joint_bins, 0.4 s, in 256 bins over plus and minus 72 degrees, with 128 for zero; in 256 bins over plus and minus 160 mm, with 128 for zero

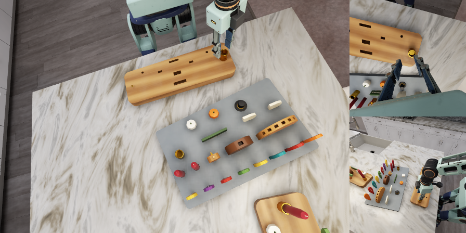R joints -78 31 -59 116 34 52 149, 394 213 126, 1 0 -100, -53 85 0, 42. Torso joints 438. Camera 811 76 700, -33 -11 -94, 16 97 -17

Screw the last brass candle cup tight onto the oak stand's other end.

153 129 136 112 123 137 94 84 128
